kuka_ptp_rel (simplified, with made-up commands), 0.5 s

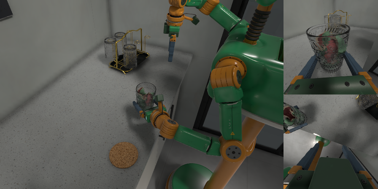R joints 116 8 -86 81 -66 101 -130, 338 -4 241, 1 -1 -100, 43 -90 1, 80. L joints -33 19 29 124 92 -54 117, 351 191 91, 77 -56 -29, -58 -81 2, 75. Torso joints 870. Camera 47 710 662, 39 -64 -66, -84 -54 2

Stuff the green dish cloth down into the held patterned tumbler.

R: PTP_REL {A1 0.64, A2 1.81, A3 0.15, A4 2.42, A5 0.67, A6 0.21, A7 0.72}
R: GRIP(80.0)
L: PTP_REL {A1 -0.23, A2 5.70, A3 18.55, A4 -22.44, A5 16.81, A6 -8.95, A7 -12.56}
L: GRIP(65.2)
